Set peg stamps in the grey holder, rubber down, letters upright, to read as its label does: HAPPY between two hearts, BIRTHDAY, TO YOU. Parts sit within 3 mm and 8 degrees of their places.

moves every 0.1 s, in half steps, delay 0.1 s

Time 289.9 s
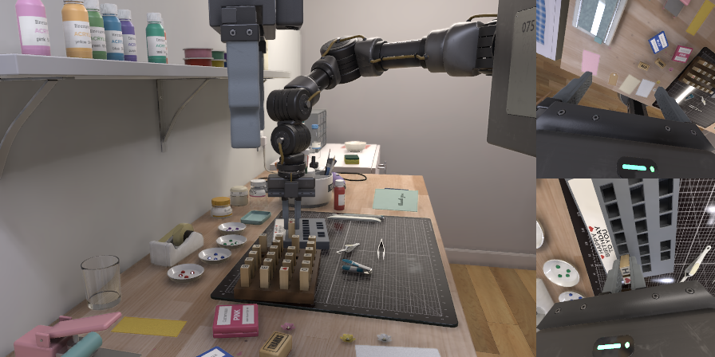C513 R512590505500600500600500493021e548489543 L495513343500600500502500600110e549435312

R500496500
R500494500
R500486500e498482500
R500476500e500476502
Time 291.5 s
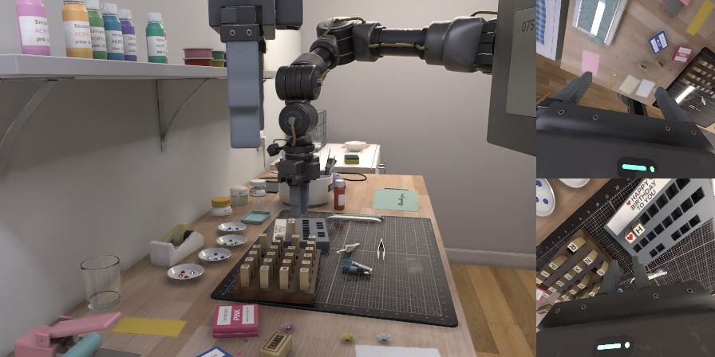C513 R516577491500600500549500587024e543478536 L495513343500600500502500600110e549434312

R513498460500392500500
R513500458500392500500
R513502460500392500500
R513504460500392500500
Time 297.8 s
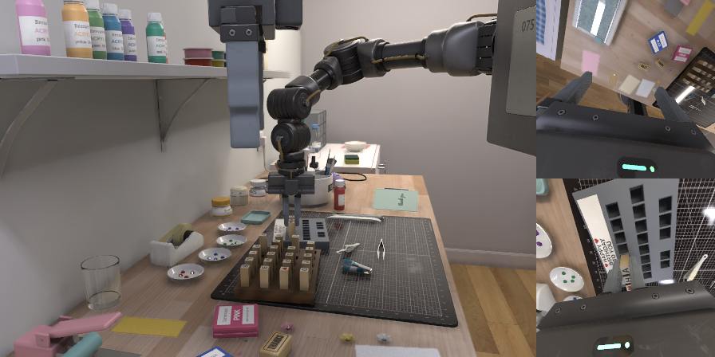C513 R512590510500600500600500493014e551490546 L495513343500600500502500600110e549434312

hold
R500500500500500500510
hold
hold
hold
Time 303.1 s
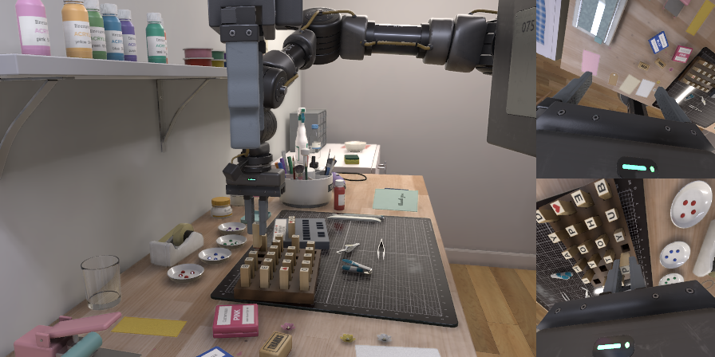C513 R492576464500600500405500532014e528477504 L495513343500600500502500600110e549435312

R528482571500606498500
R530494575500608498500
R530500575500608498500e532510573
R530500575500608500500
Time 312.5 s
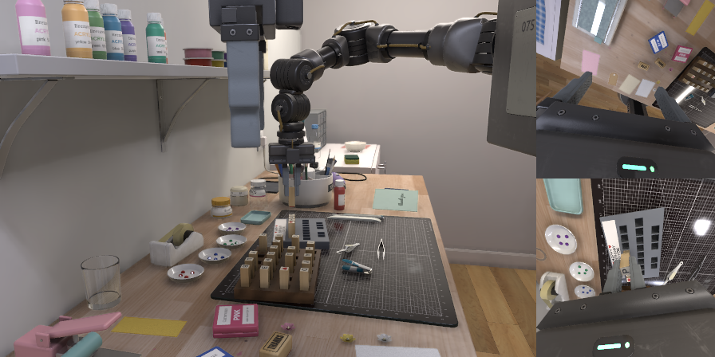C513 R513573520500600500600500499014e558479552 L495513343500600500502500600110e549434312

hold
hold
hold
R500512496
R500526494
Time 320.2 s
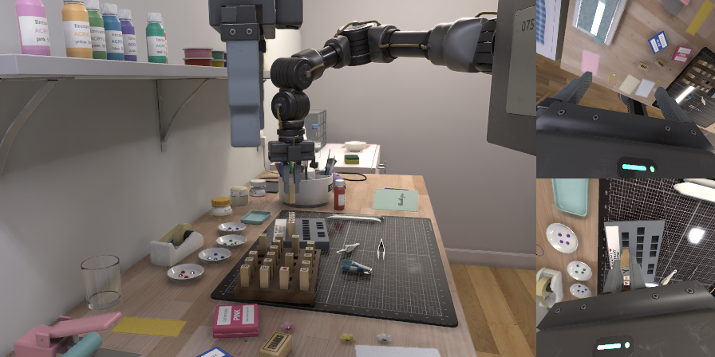C513 R513572524500600499600500508014e560479554 L495513343500600500502500600110e549434312

R500506502
R500502500
hold
hold
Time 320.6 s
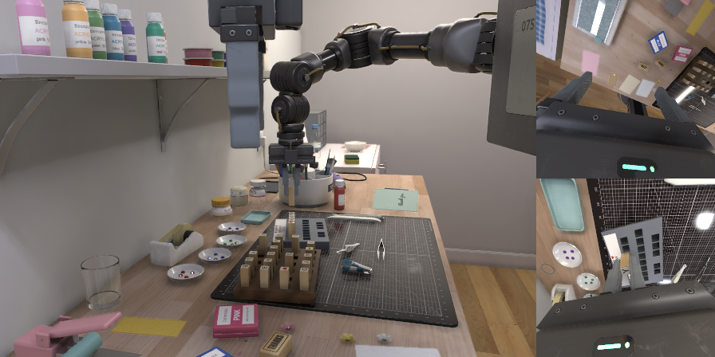C513 R513574525500600500600500493014e560480554 L495513343500600500502500600110e549434312

hold
R500512496
R502526494
R502546496
R500556498
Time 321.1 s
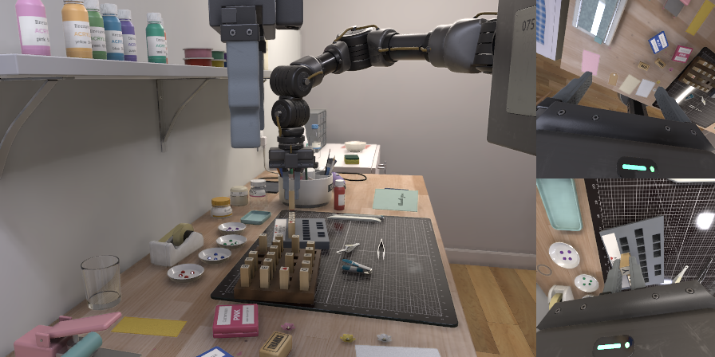C513 R513577524500600500600500494014e559481554 L495513343500600500502500600110e549434312

R500556500
R500546500
R500532500
R500520500
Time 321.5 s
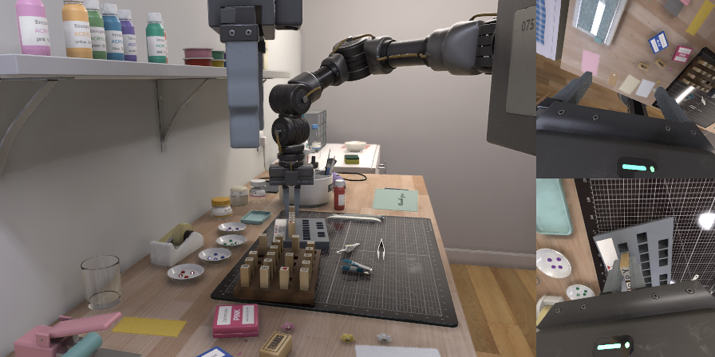C513 R513588524500600500600500494014e558488553 L495513343500600500502500600110e549434312

R502510500
hold
hold
R500500500500500500510
hold
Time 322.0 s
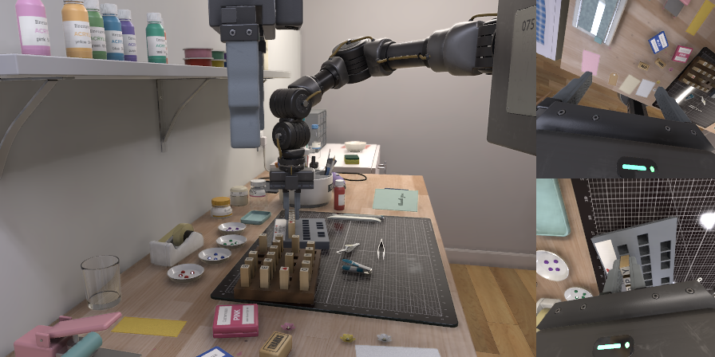C513 R513590524500600500600500494014e557489553 L495513343500600500502500600110e549434312

hold
hold
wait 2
R500496498
R500488500
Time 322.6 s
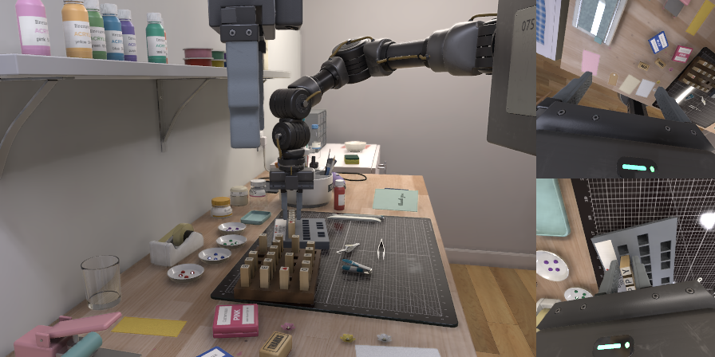C513 R513590524500600500600500494024e557489552 L495513343500600500502500600110e549434312

R500466496
R500440488e504464504
R497436462500490500500e490456490
R494454428500472500500
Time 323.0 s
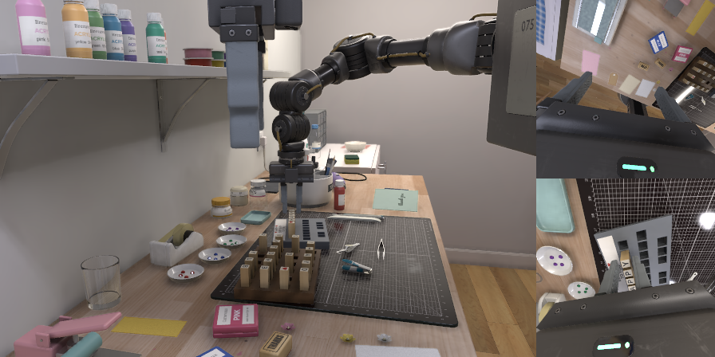C513 R513583523500600500600500494024e558486553 L495513343500600500502500600110e549434312

R490478400500444500500
R490494390500416498500
R490500388500398498500
R490500388500394500500e440486423
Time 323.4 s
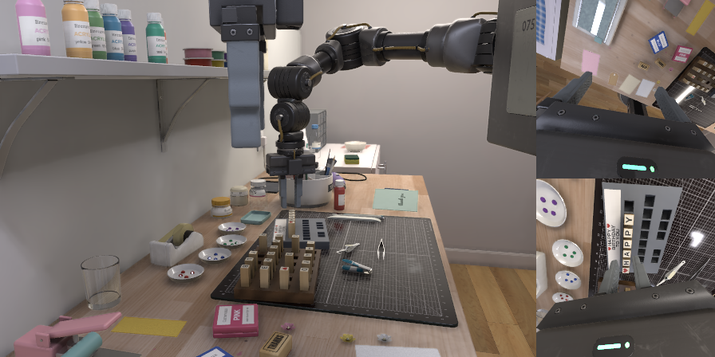C513 R511577506500600500595500530024e549481544 L495513343500600500502500600110e549434312

R492500388500394500500e442484417
R492498388500394500500e446486411
R490498388498392500500e452488411
R490500388498392500500e456492405
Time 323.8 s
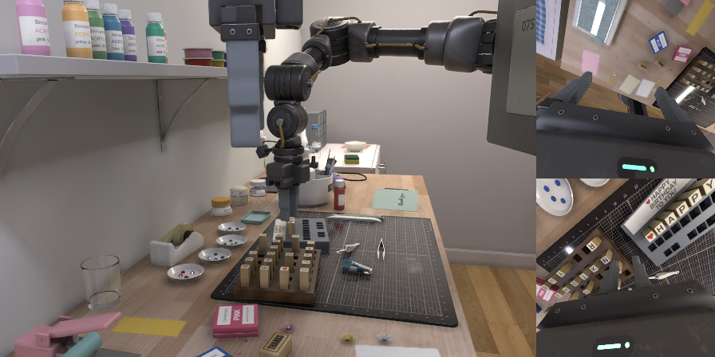C513 R509577483500600501549499587024e537478527 L495513343500600500502500600110e549434312

R490500388498392500500e462488403
R492500388500392500500e466488395
R490500388500392502500e472488393
R490498390498392502500e480484394
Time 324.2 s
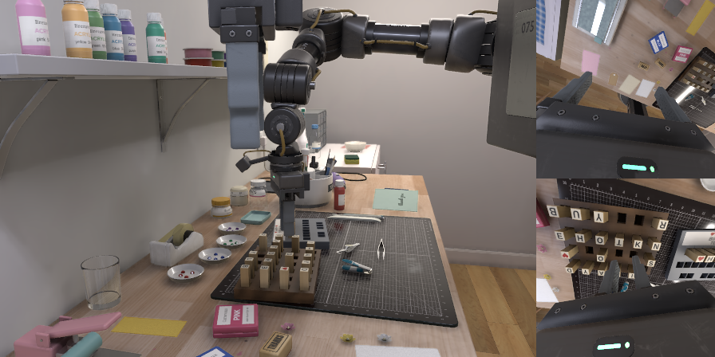C513 R507577460500600500475500597024e529476507 L495513343500600500502500600110e549435312

R490502400498392500500
R492504412500392500500
R495512434500404500500
R497518458498426500500
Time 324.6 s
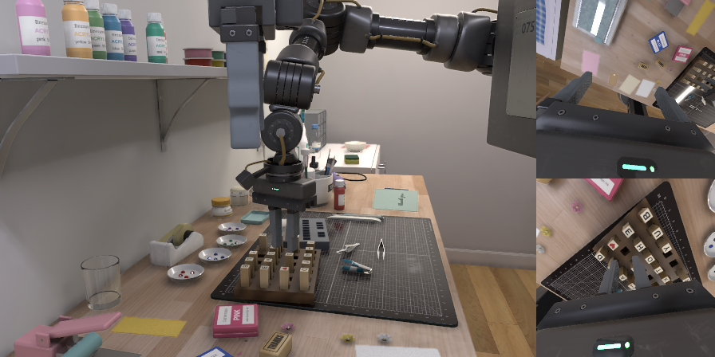C513 R505578439500600501415500553024e526474486 L495513343500600500502500600110e549435313

R498518480498454500500
R500512494500478500500
R500506498
hold
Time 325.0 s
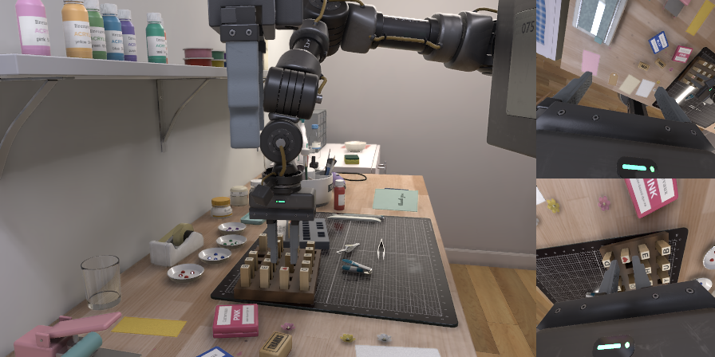C513 R505581434500600500402500518024e526475479 L495513343500600500502500600110e549435313

R500500500
hold
hold
R500516502
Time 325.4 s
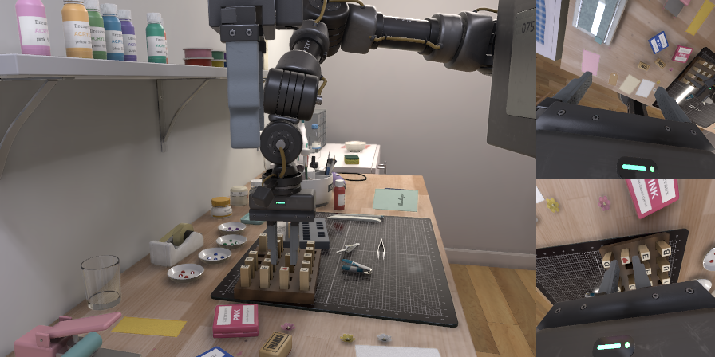C513 R505581433500600501402500518024e526475478 L495513343500600500502500600110e549435313

R500532500
R502542500
R500538500
R500524502
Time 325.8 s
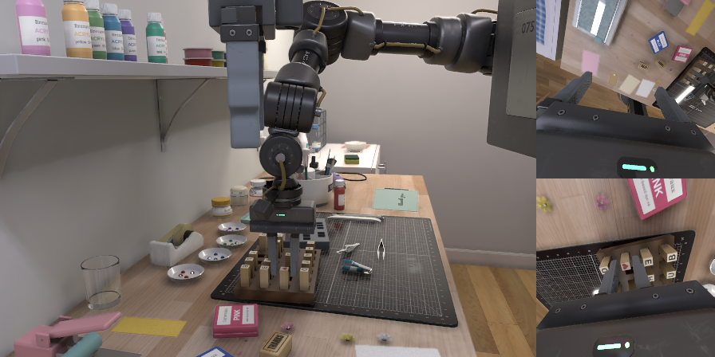C513 R505588433500600501402500518024e525479478 L495513343500600500502500600110e549435313

R500510500498500500486
R500502500
hold
hold
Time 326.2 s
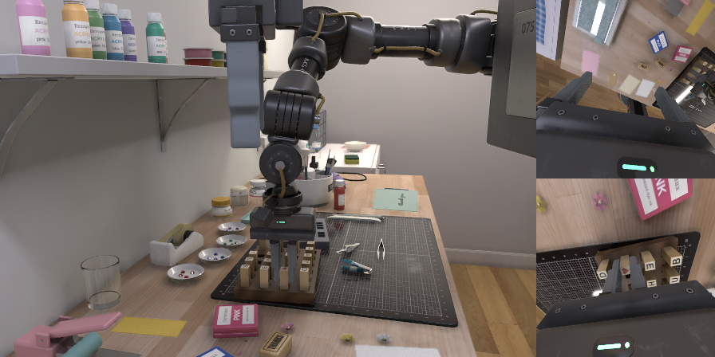C513 R505590433501600500402501518014e525482478 L495513343500600500502500600110e549435313

R500498500
R500492500500500502496
R500478500500500502505
R500450502
R502426506500502498500
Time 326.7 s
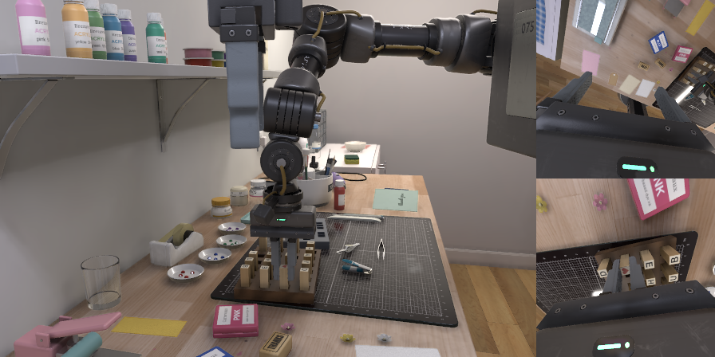C513 R505588433500600500402500518014e525480478 L495513343500600500502500600110e549435313

R503418530500518498500
R505426560502538498500e511442564
R508454588500562500500e514462588
R510482604500582500500e514492600
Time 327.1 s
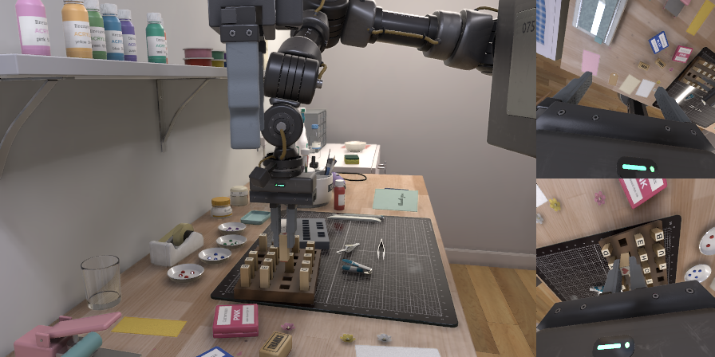C513 R505573439500600500405500530014e527469486 L495513343500600500502500600110e549435312

R512500612500594498500e518510608
R510500612500596498500
R510500610502596500500
R510500608502596500500
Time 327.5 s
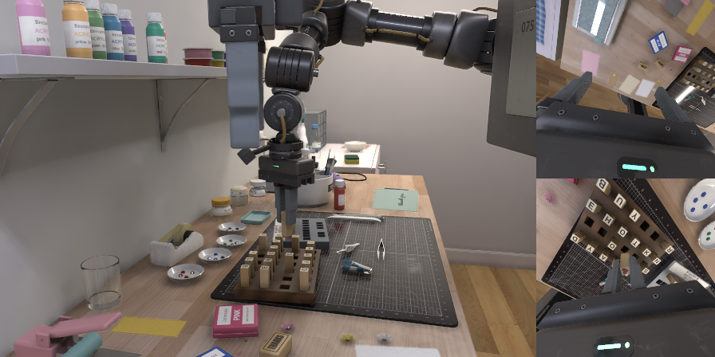C513 R507571461500600499440501580014e531468508 L495513343500600500502500600110e549435312

R510500610502596500500
R510500612500596500500
R510500612500594500500e550506587
R510500610500596498500
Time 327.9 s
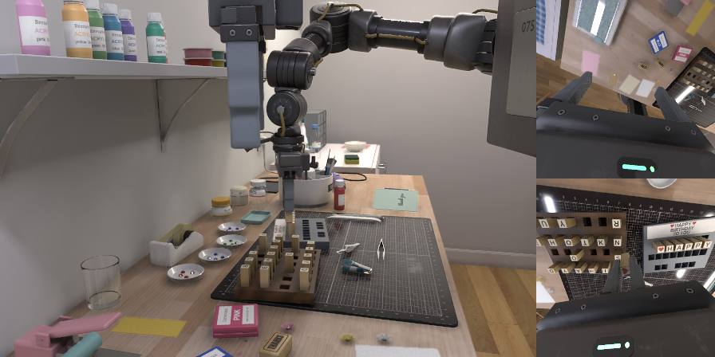C513 R509571484500600500504500600014e539471528 L495513343500600500502500600110e549435312

R510498610500596500500
R510500610500596500500
R508500608502596500500
R508500604502594498500e553508555
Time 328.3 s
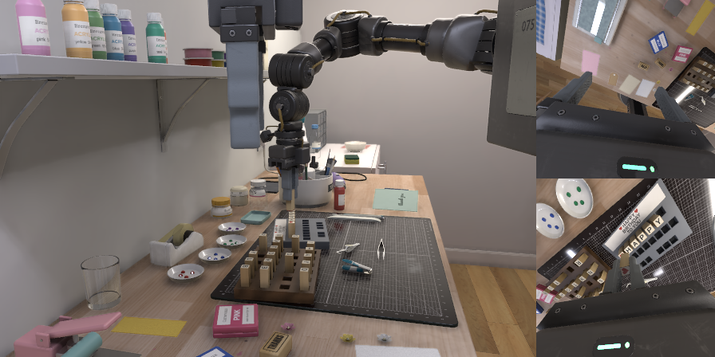C513 R511571506500600499566501575014e551474545 L495513343500600500502500600110e549434312

R508502592500594500500e547506543
R508504580500592500500
R505512554500574500500
R503516534502554500500
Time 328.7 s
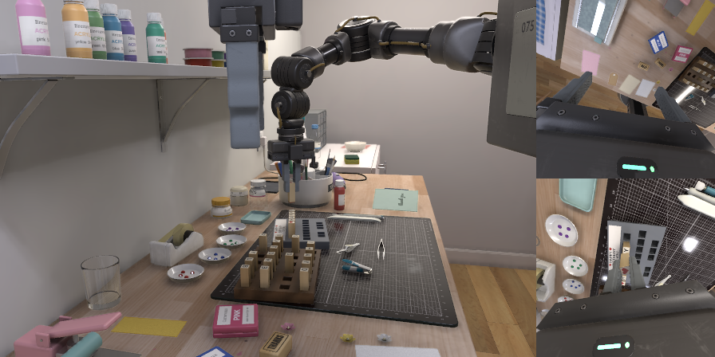C513 R513571525500600500598500519014e560476554 L495513343500600500502500600110e549435312

R502514516502528500500
R500506504500510500500
hold
R500500498
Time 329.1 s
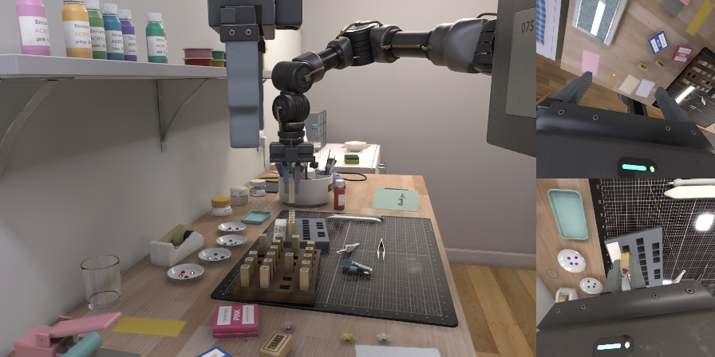C513 R514574530500600500600500493014e562478556 L495513343500600500502500600110e549435312

hold
hold
R500514498
R502528494
R502546496
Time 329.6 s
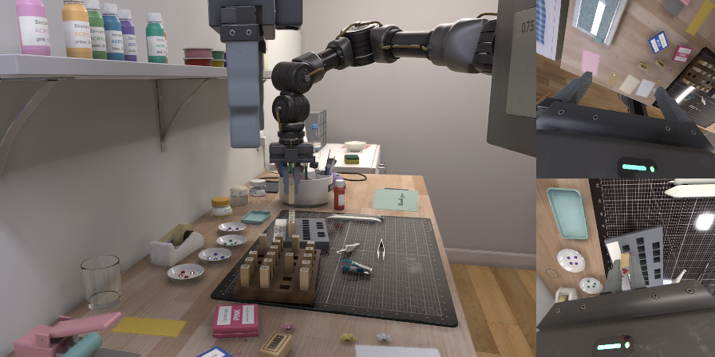C513 R513575530500600500600500493014e562479556 L495513343500600500502500600110e549435312

R500556498
R500556500
R500546500
R500532500
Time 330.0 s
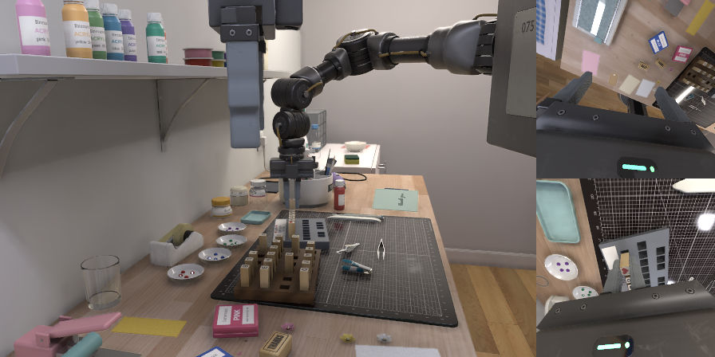C513 R514585529500600500600500494014e560485555 L495513343500600500502500600110e549435312

R500520500500500500510
R500510500
hold
hold
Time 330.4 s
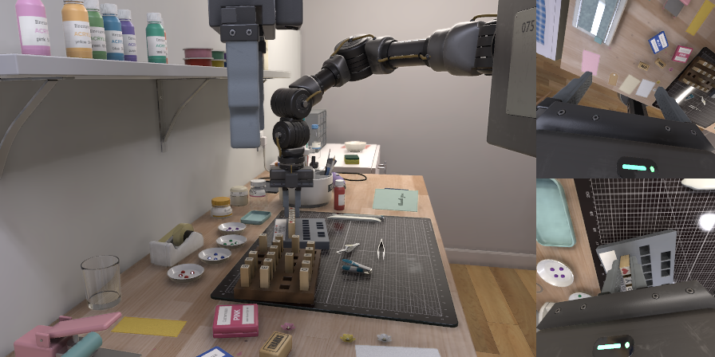C513 R514590529500600500600500493024e559488554 L495513343500600500502500600110e549435312

R500498500
R500490500
R500478498
R498450490e502468500
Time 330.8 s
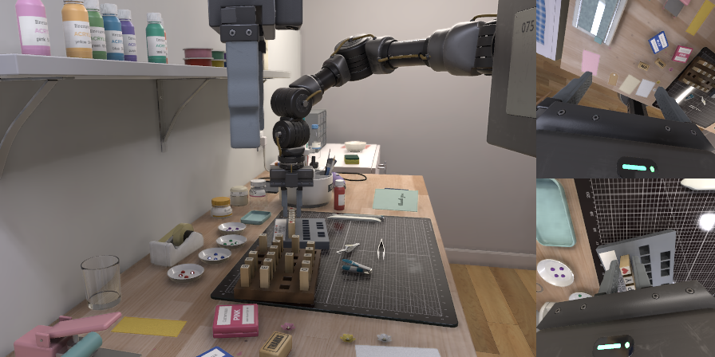C513 R514589529500600500600500493024e559487554 L495513343500600500502500600110e549435312

R493430476500498500500e496456494
R485442442500480500500
R476468408500458500500
R468490389500430500500
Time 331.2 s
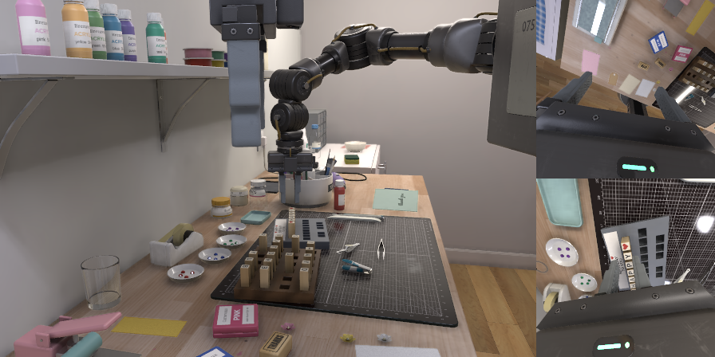C513 R512578521500600500600500502024e558481553 L495513343500600500502500600110e549434312

R466498387502408500500e430486423
R468500387500394500500e430482411
R470500387500392500500
R470498389500392500500
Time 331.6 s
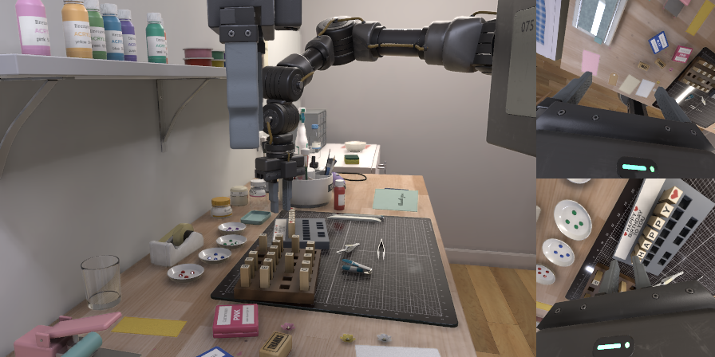C513 R504577498500600500578500563024e544478537 L495513343500600500502500600110e549434312

R468500387500392500500
R466500387500392500500
R468500385498392500500e458486391
R468500387498392500500
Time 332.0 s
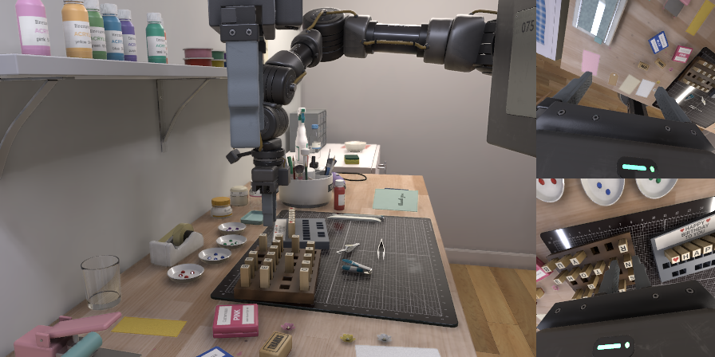C513 R498577475500600501513499599024e533476517 L495513343500600500502500600110e549435312

R468498391498394502500e472500395
R470500391500392502500e478510394
R470500395500392502500
R474504405498392500500e490512400
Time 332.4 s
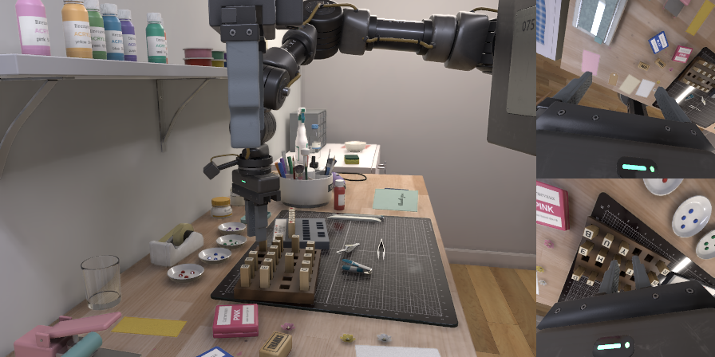C513 R491577452500600501441500581024e527475495 L495513343500600500502500600110e549434312

R476506420498396500500e496514416
R485514444498414500500e499522440
R491520468500438502500e499520464
R496516488500466502500
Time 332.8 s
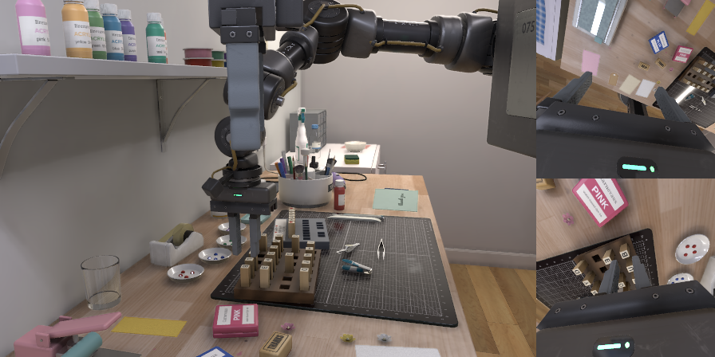C513 R487579438501600500404501528024e525478477 L495513343500600500502500600110e549435312

R498510496
hold
hold
hold
R500516500e498518502
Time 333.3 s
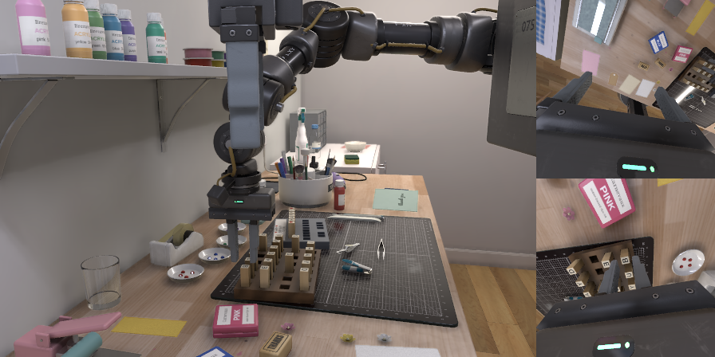C513 R487581437500600500402500518024e525480475 L495513343500600500502500600110e549434312

R500532500e496536502
R502542502e496540500
R500538502e498536498
R500524500e500520496
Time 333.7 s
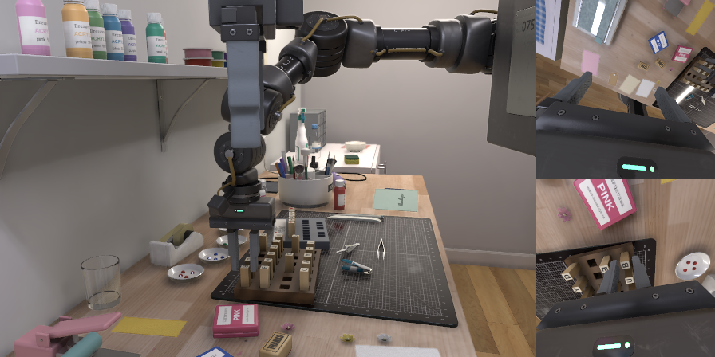C513 R487586437500600500402500518024e525485475 L495513343500600500502500600110e549434312

R500510500500500500486
R500502500
hold
hold
